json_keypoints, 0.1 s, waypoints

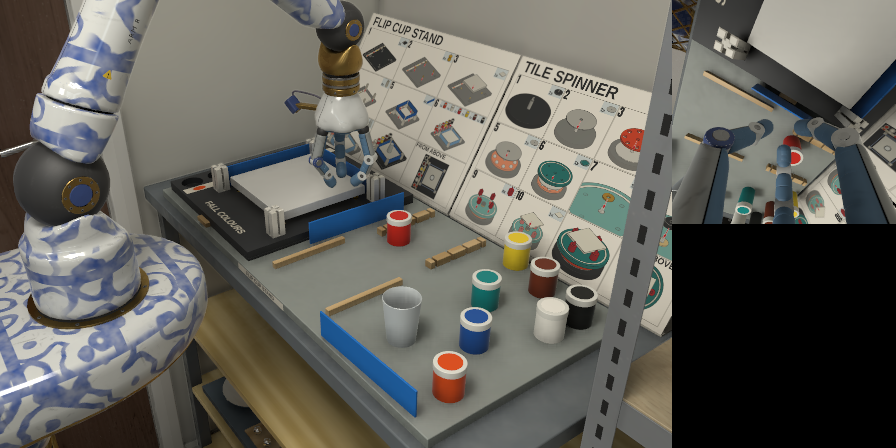R 510 43 134, -1 0 -100, 100 2 -1, 29, tips 0 -23 147, 19 11 146, -19 11 147. Base. Camera -85 -847 644, 47 73 -49, 83 -56 -3
{"arm": {"points": [510.7, 43.0, 254.1, 485.8, 42.8, 134.2, 534.3, 43.7, 134.0], "thumb": [0.0, -22.7, 146.7], "index": [19.0, 11.0, 146.2], "middle": [-19.3, 11.2, 146.7]}, "base": [0.0, 0.0, 0.000]}

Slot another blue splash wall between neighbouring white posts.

{"arm": {"points": [460.1, -37.4, 255.3, 434.7, -40.1, 135.5, 484.3, -40.0, 135.2], "thumb": [0.0, -23.2, 146.7], "index": [19.2, 11.0, 146.2], "middle": [-19.7, 11.7, 146.7]}, "base": [0.0, -0.2, 0.000]}
